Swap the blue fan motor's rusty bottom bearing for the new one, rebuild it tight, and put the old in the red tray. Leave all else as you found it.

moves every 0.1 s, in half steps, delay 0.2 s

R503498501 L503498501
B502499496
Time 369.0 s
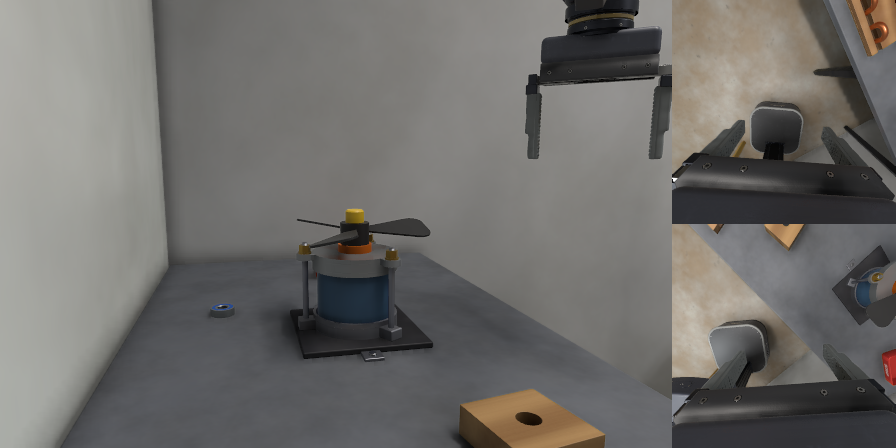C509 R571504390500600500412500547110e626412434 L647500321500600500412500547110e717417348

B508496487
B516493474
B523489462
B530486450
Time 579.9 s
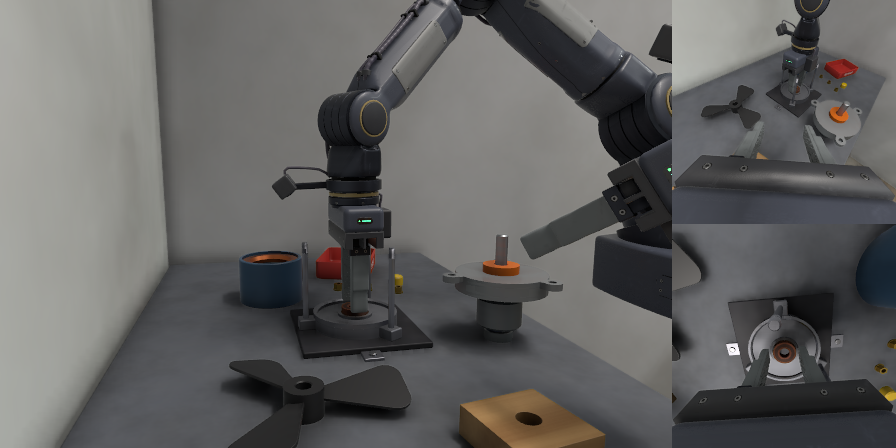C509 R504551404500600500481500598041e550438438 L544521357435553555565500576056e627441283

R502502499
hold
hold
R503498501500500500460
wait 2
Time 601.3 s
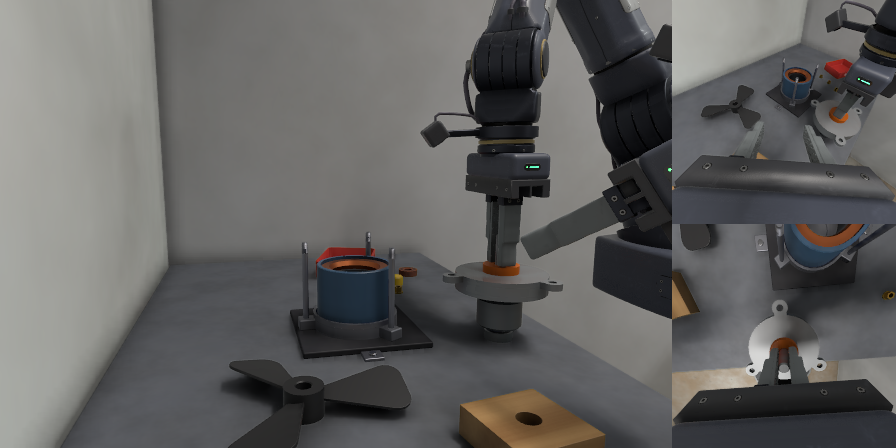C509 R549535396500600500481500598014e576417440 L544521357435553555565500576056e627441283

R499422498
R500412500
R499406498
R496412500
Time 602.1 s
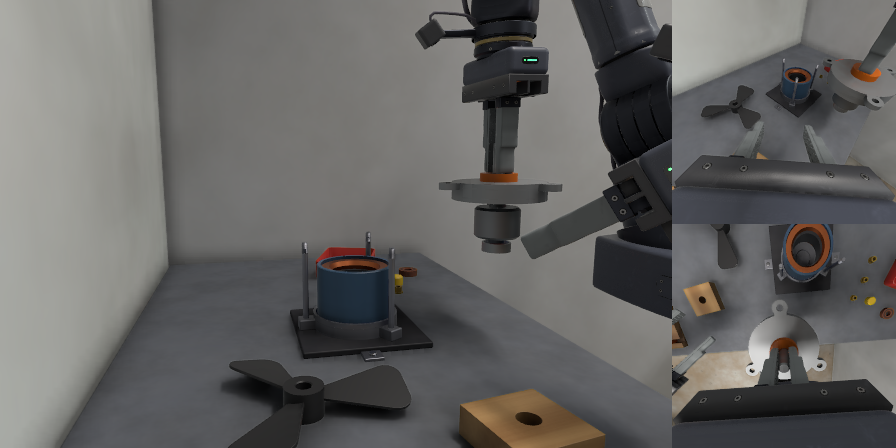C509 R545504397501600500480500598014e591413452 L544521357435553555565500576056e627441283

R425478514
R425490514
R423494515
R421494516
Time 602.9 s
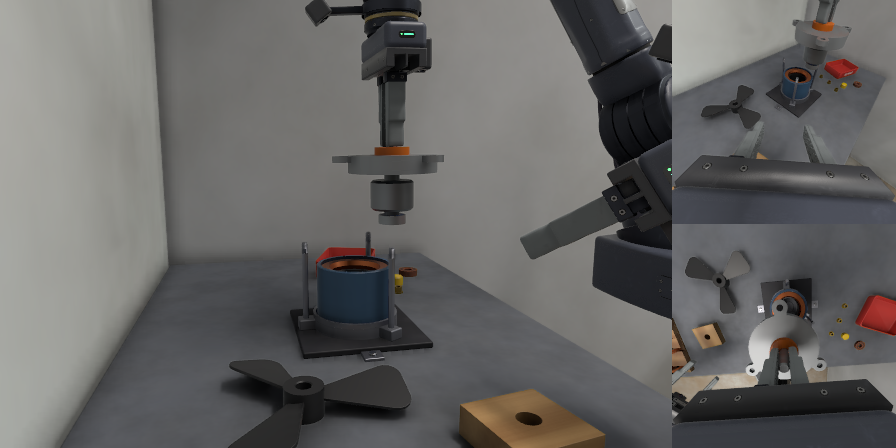C509 R512500402501600500480500598014e574418444 L544521357435553555565500576056e627441283

R474536505
R494530501
R504522500e486510504
R504518500e486510504
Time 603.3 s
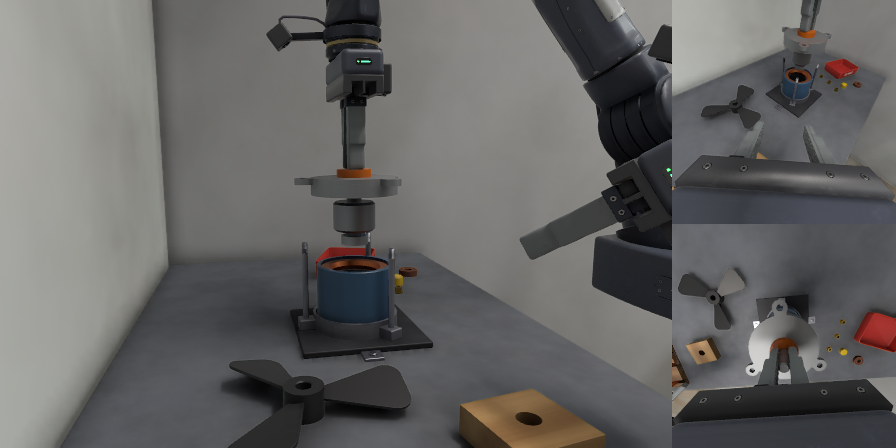C509 R505508404501600500480500598014e568422441 L544521357435553555565500576056e627441283

R503508501e493504499
hold
hold
hold
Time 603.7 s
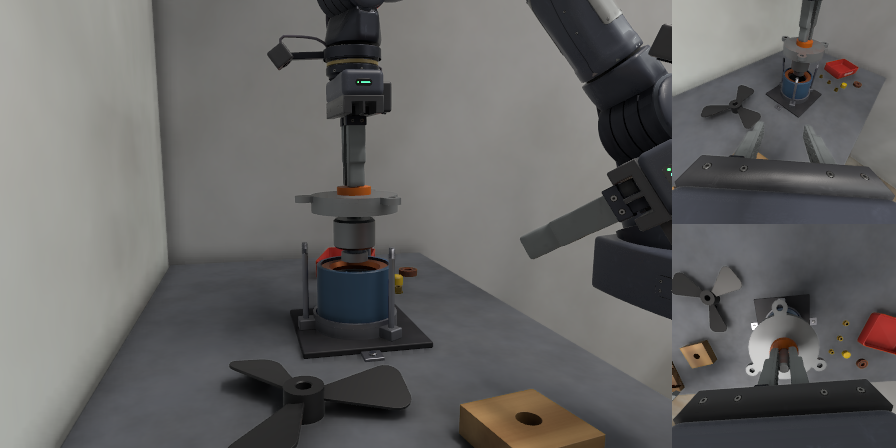C509 R505512404501600500480500598014e567423442 L544521357435553555565500576056e627441283

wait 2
R504502498499500503500
R504512498
R504516500
R503516501
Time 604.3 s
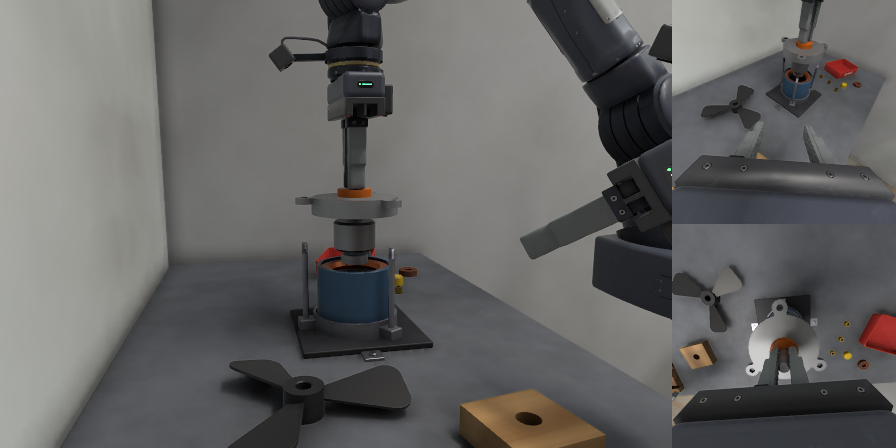C509 R505513403500600499480500598014e566423442 L544521357435553555565500576056e627441283

R503514501
R503512501
R502510499
R504510498
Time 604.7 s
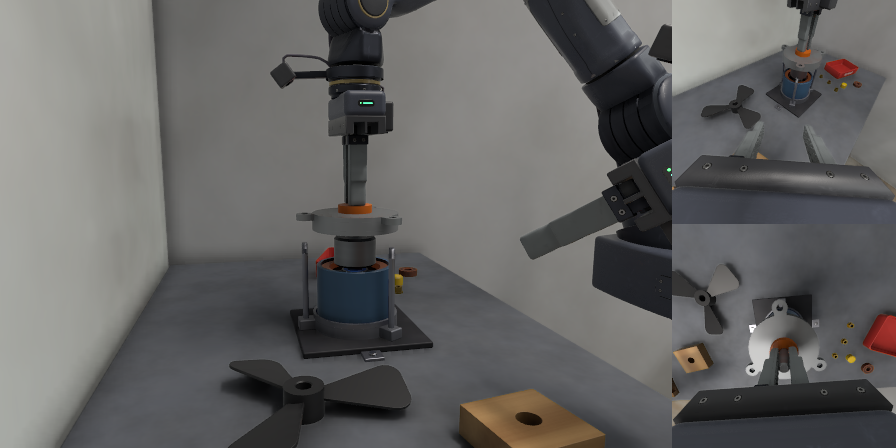C509 R505518404500600499480500598014e565424441 L544521357435553555565500576056e627441283

R504508500
R503506501
hold
hold
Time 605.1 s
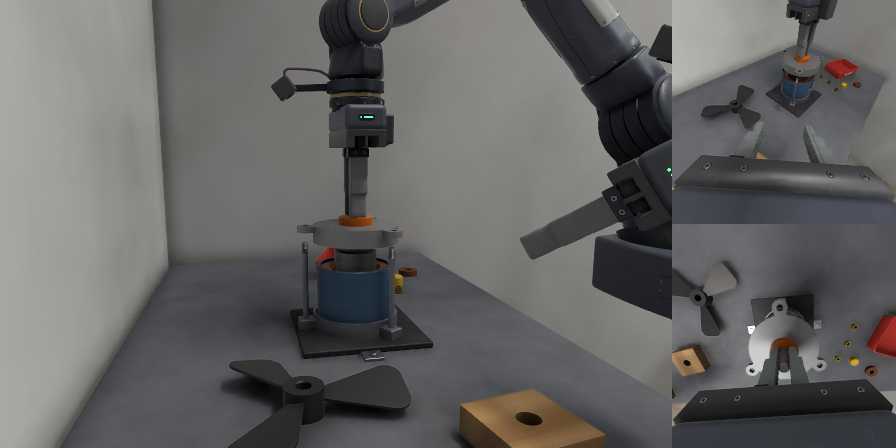C509 R505522404500600499480500598014e564425441 L544521357435553555565500576056e627441283

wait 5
R502494499
R502500499499502503500
R502502499
R504502500
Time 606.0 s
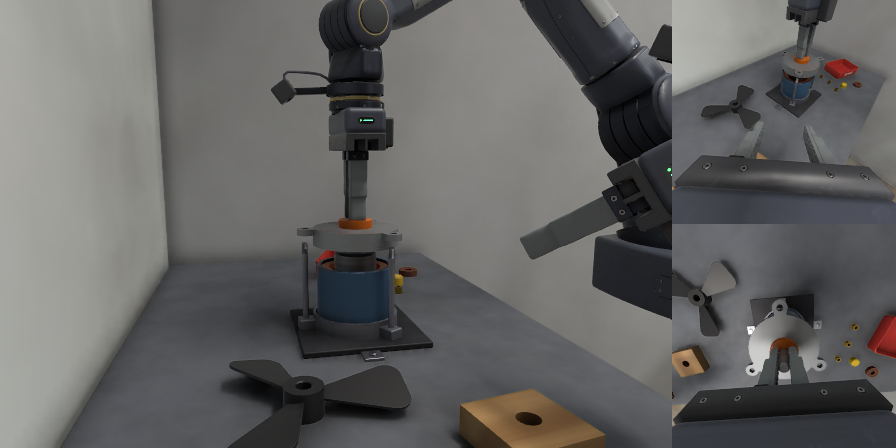C509 R505522403500600499481501598014e563425441 L544521357435553555565500576056e627441283

R503502501
R503504501
R502502499
R502502499
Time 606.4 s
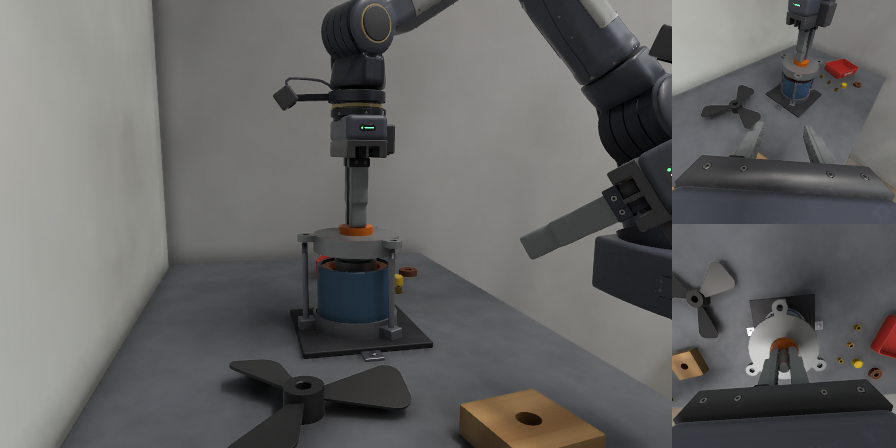C509 R505525404499600499481501598014e563426440 L544521357435553555565500576056e627441283

R502502499
R503504501
R503502501
R503502501
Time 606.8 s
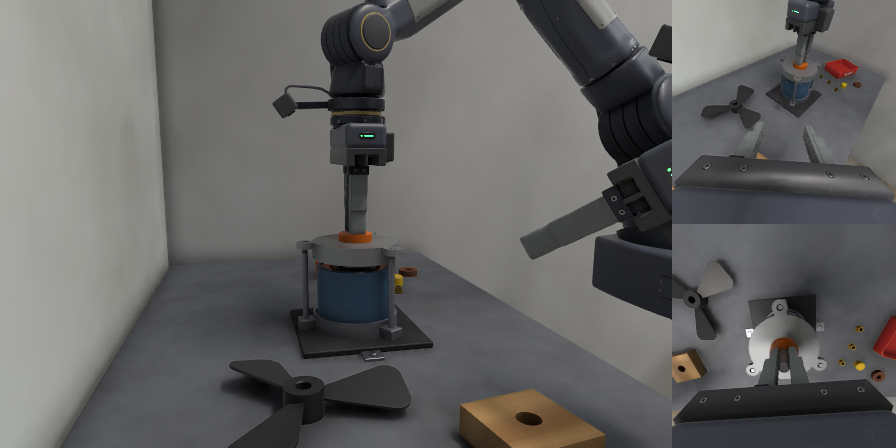C509 R505527403499600499481501598014e562426440 L544521357435553555565500576056e627441283

R502502499
R502504499
R503504501
R504506500
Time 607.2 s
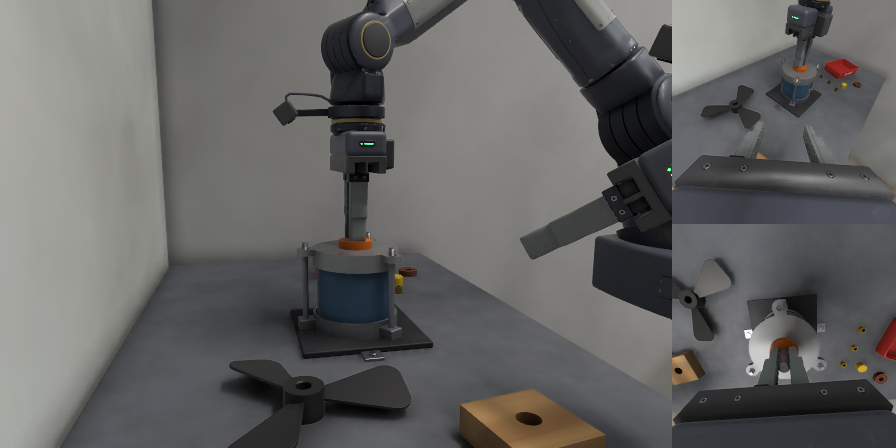C509 R505529403499600499481501598014e561427439 L544521357435553555565500576056e627441283

R502494499
hold
hold
hold
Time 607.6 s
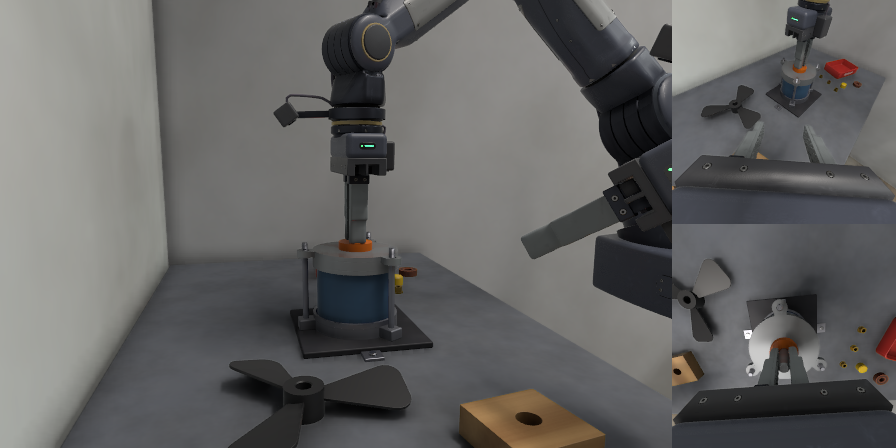C509 R505529404499600499481500598014e561427439 L544521357436553555565500576056e627441283

hold
hold
R502492499500500500510
R502498499
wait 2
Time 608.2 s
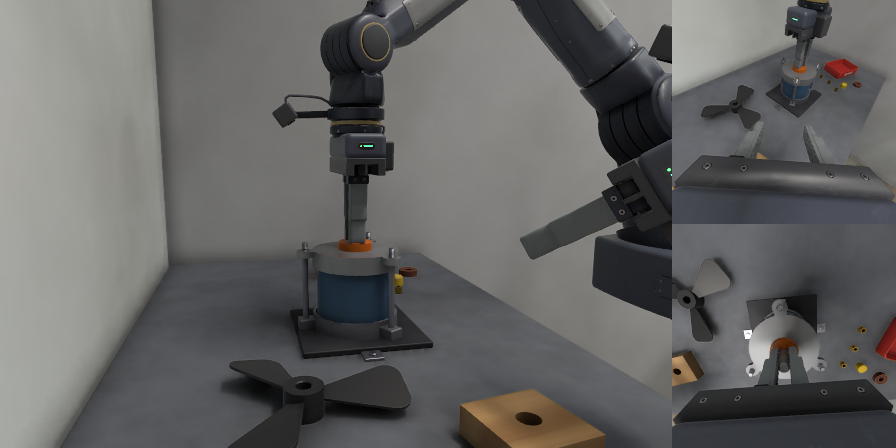C509 R505529403499600499481500598019e561427439 L544521357435553555565500576056e627441283

R503500503
hold
hold
hold
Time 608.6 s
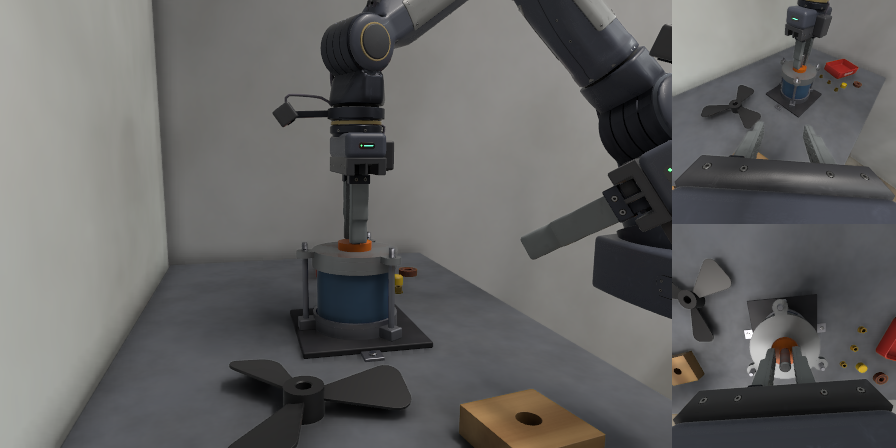C509 R505529403499600499481500598024e561427439 L544521357435553555565500576056e627441283

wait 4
R503482501
R503466501
R502464499
R500470500
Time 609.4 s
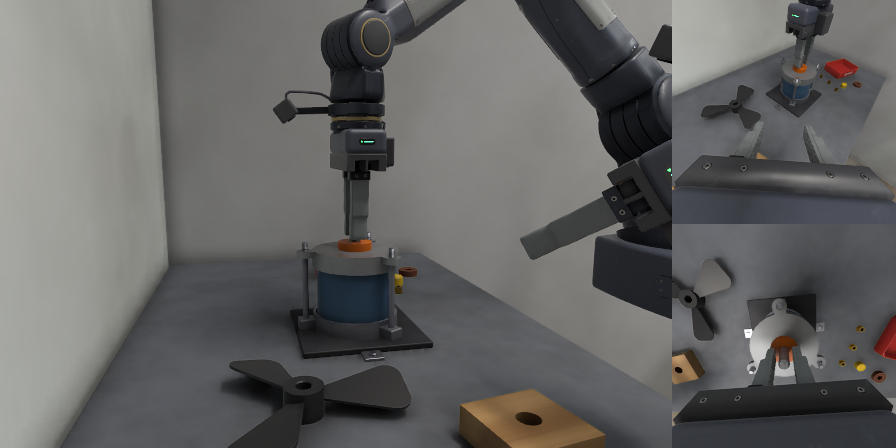C509 R505525404499600499481500598024e562426440 L544521357435553555565500576056e627441283

R500474500501500497500
R503478501
R503486501
hold
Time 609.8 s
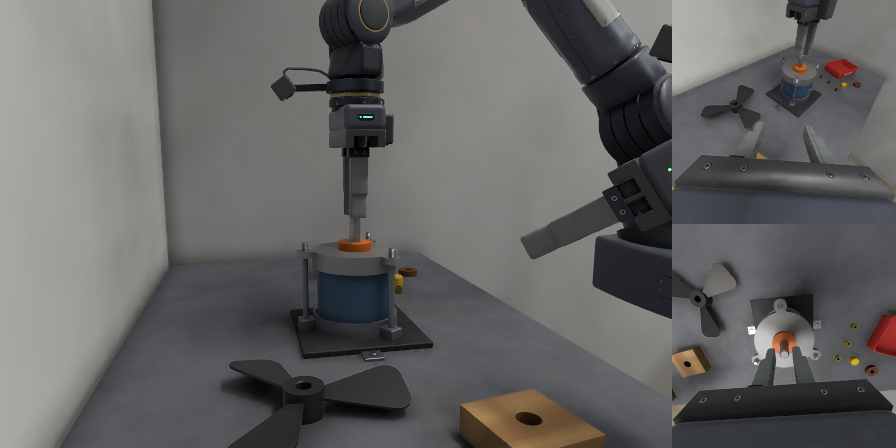C509 R505520404500600500481500598024e564425440 L544521357435553555565500576056e627441283

hold
hold
R502498499500500500483
hold
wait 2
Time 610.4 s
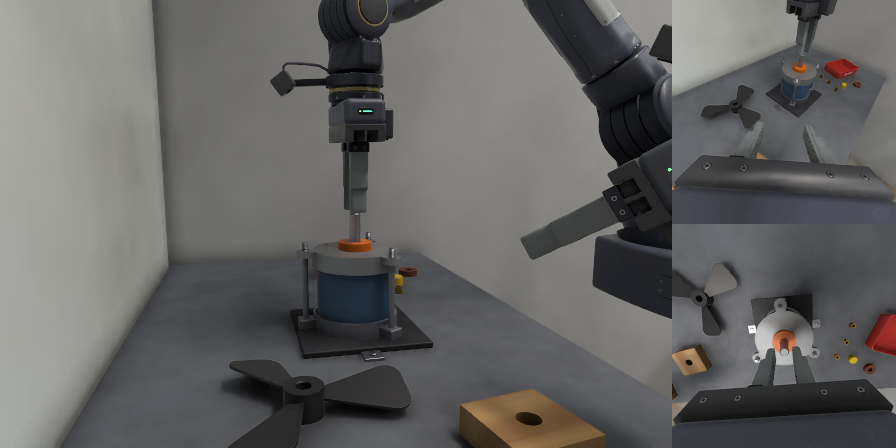C509 R505519403500600500481500598023e564424440 L544521357435553555565500576056e627441283

hold
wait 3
R501506502
R501512502
R503516501
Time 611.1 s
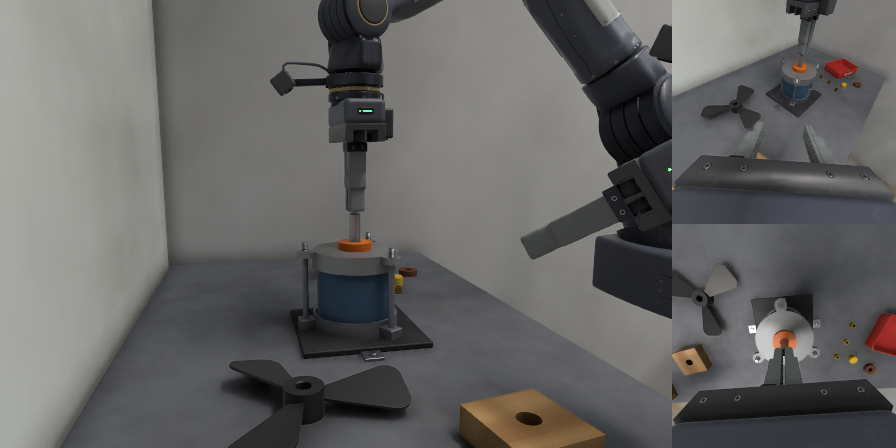C509 R505519403500600500481500598003e564425440 L544521357435553555565500576056e627441283

R503518501
R503524501500500500500
R503530503
R503536503
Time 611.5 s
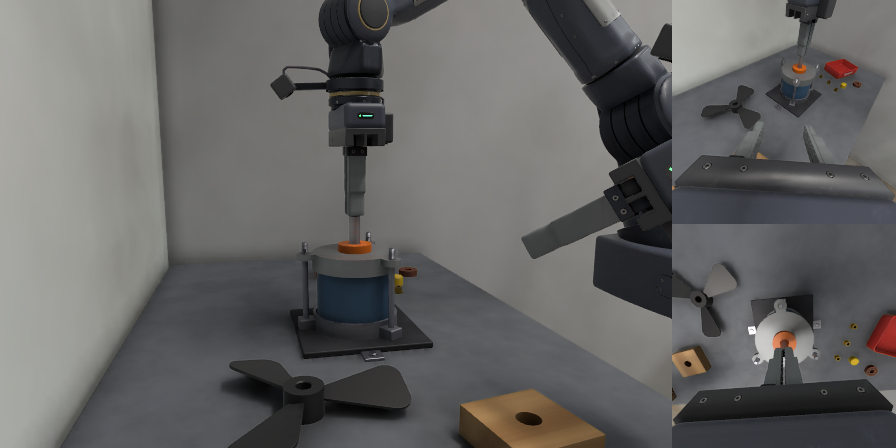C509 R505521403499600500481500598003e564425440 L545521357435553555565500576056e627441283

R503542503
hold
hold
R503516503501500497521
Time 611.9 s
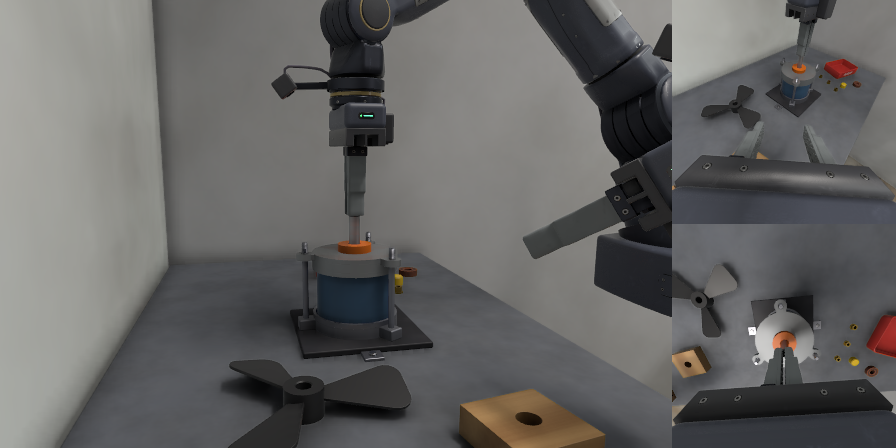C509 R505521403498600500481500598003e563425440 L545521357435553555565500576056e627441283

R504490509
R508476538
R514470570498498501500
R518480593
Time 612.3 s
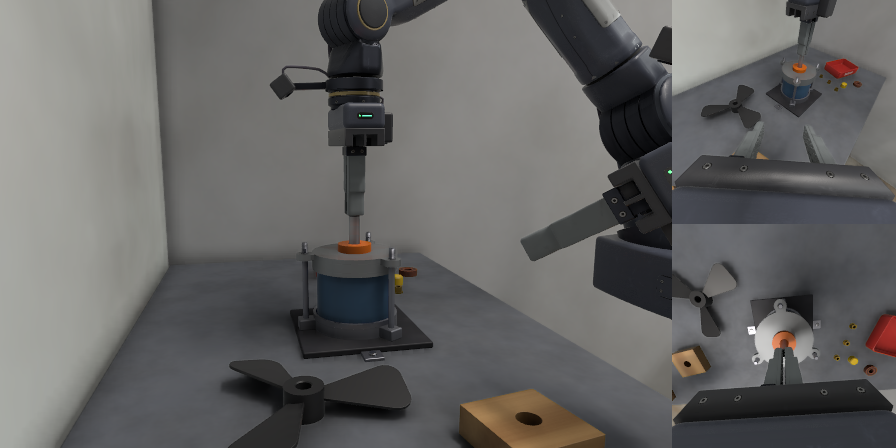C509 R505520405500600500481500598003e565424442 L544521357436553555565500576056e627441283

R517492602500498500500
R517498602
R517502602500498500500
R518518599
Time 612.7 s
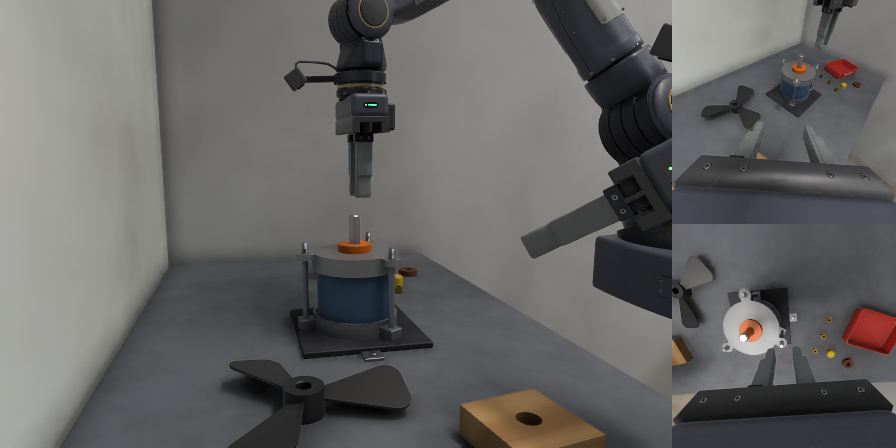C509 R508516425500600500480500598024e574420451 L544521357435553555565500576056e627441283

R517540591500498500500
R511566563
R507590536502498499500
R504596514
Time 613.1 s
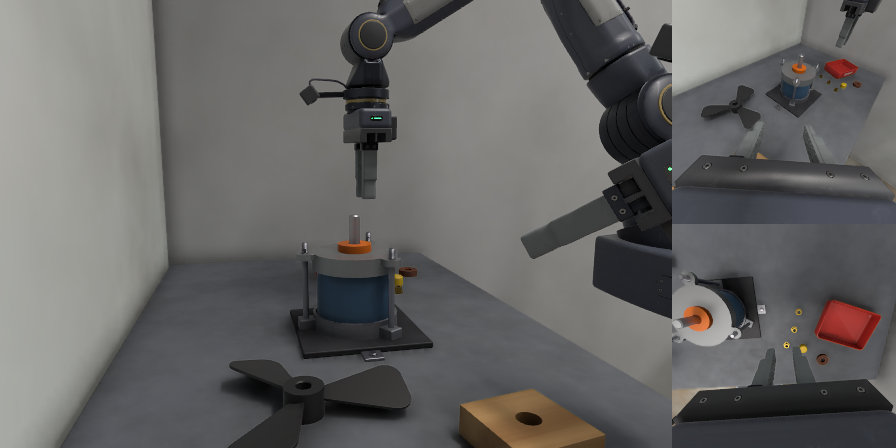C509 R511523446500600499478501598024e575421457 L544521357435553555565500576056e627441283

R502590504501498502500
R503568501
R504546498
R502532499
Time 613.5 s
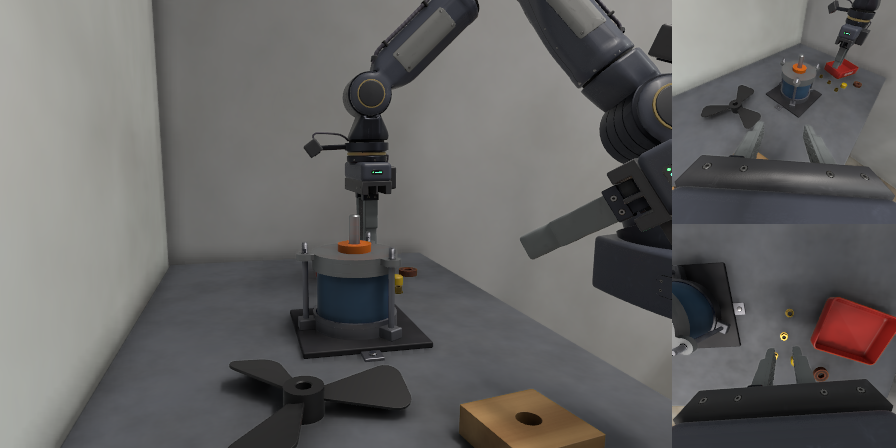C509 R511543449500600500477500597024e564428456 L544521357435553555565500576056e627441283

R502526499
R500514500
hold
hold
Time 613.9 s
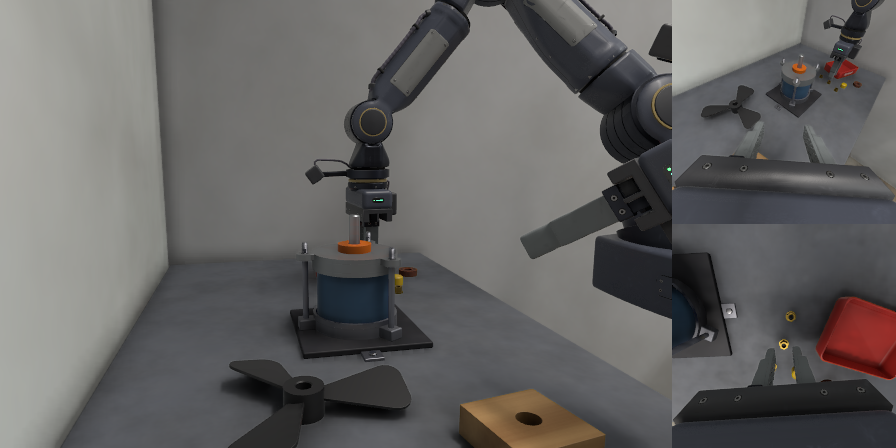C509 R511550448500600500477500597024e561431456 L544521357435553555565500576056e627441283

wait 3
R502498499
hold
R502498499
hold
R502498499
R502500499
R502512499500504500500
R503526501500508500500
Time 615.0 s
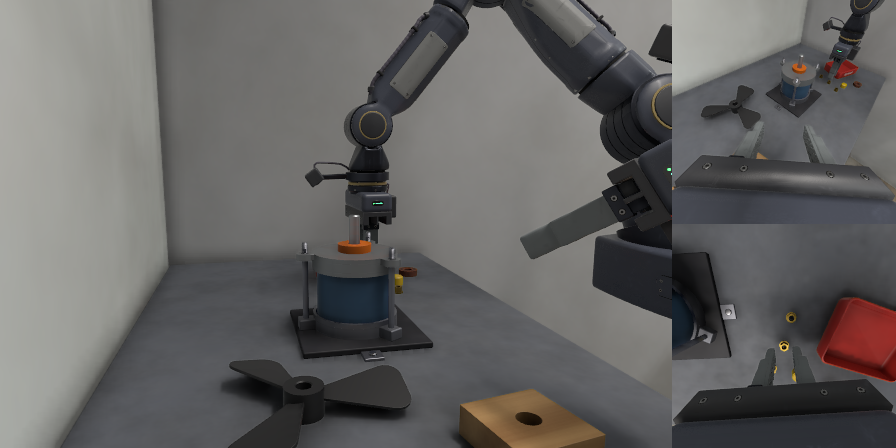C509 R511550448499600500477500597024e561431456 L544521357435553555565500576056e627441283

R503526501500506500500
R503518501
R503514501
R503514501
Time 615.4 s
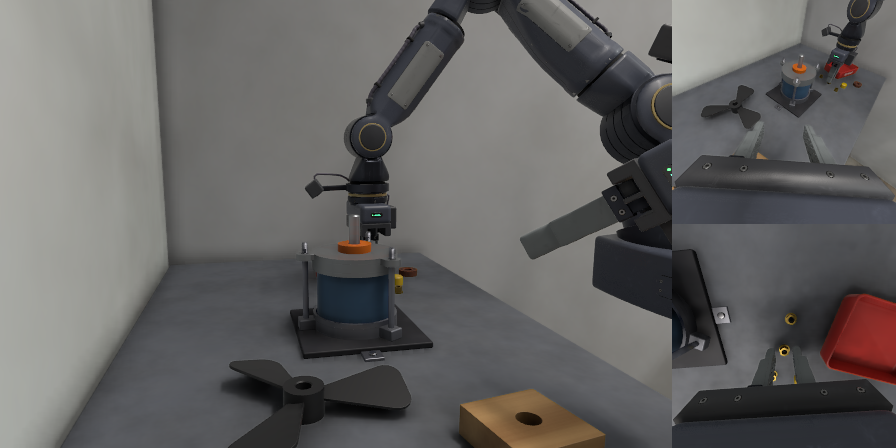C509 R511555448500600500481500598024e558434455 L544521357435553555565500576056e627441283

hold
R502502499
hold
R502498499
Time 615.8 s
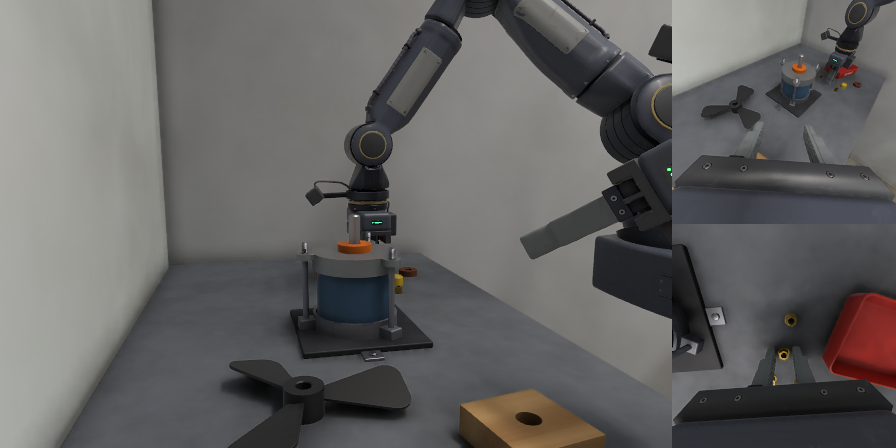C509 R512558448500600500481500598024e556435455 L544521357435553555565500576056e627441283

R500498500500502500476
hold
R502498499500500500500
hold
hold
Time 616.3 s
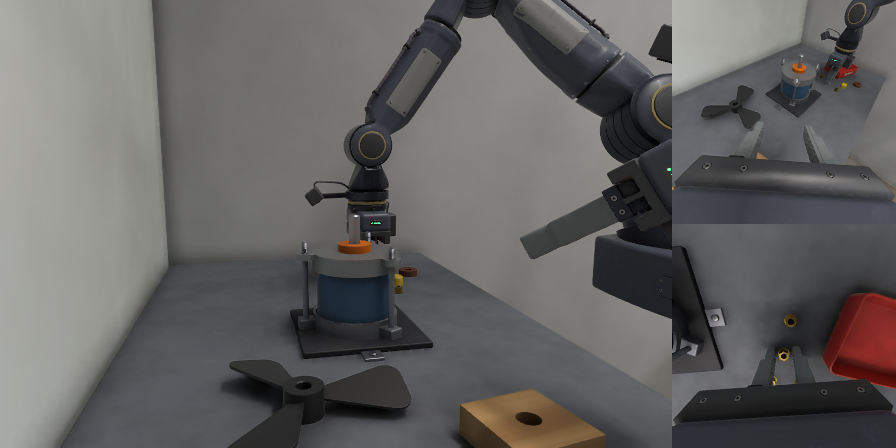C509 R511558448500600500481500598016e556435455 L544521357435553555565500576056e627441283

hold
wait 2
R503474501500488500500
R503446501500474500500
R502426499500450500500
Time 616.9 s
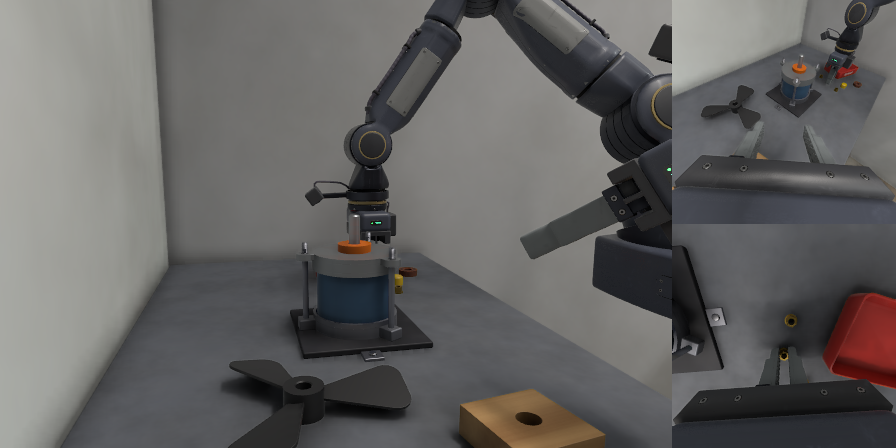C509 R511557448500600500480500598012e558434456 L544521357435553555565500576056e627441283

R502416499500428500500
R502408499500418500500
R500410496500418500500
R496424486500416500500
